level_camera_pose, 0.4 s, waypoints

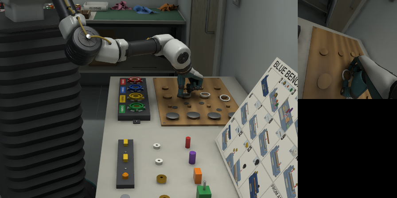R 151 545 1308, 0 100 0, 59 0 81, 19, tips 17 23 107, 17 70 108, 6 43 71, -10 40 63, -21 39 57. Base. Camera 551, 1 39 92, 100 -2 0
R538636577500600500559500581019t500500500i500500500m500500500r500500500l500500500 B500500500

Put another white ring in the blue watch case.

R536631577501600499559500581015t500502499i500497499m500500498r500501498l500501498
